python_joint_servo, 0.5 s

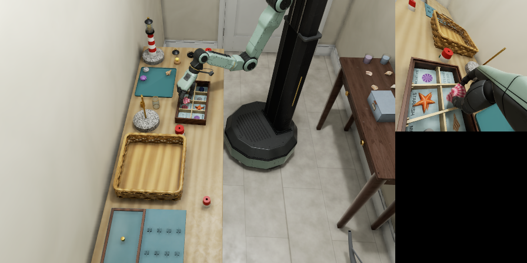R joints -4 15 106 10 -85 -19, 642 94 77, 2 -4 -100, 91 42 0, 14, tips 30 49 147, 28 111 149, 8 53 90, -13 48 79. Torso joints 633. Base. Camera 1041 1440 1522, -20 -59 -79, -94 33 0
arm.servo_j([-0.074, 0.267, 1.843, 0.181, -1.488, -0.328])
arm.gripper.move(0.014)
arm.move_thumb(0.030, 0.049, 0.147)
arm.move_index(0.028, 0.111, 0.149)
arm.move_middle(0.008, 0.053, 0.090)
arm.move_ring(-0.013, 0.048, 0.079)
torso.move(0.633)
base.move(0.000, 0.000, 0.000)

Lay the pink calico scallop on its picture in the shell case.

arm.servo_j([-0.069, 0.234, 1.791, 0.196, -1.400, -0.362])
arm.gripper.move(0.000)
arm.move_thumb(0.030, 0.055, 0.146)
arm.move_index(0.028, 0.106, 0.150)
